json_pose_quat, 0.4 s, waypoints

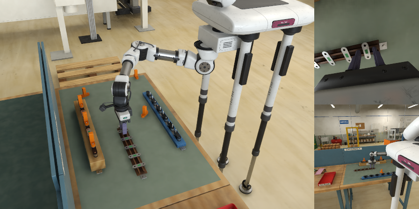R 759 167 885, 0 0 -100, 0 -100 0, 34. Base. Camera 997 1178 1738, -31 -76 -57, -93 37 1
{"arm": {"position": [0.759, 0.167, 0.885], "rotation": [0.001, -1.000, 0.002, 0.000], "gripper": 0.034}, "base": [0.000, 0.000, 0.000]}

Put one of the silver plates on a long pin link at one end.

{"arm": {"position": [0.759, 0.167, 0.884], "rotation": [0.002, -1.000, 0.003, 0.002], "gripper": 0.000}}
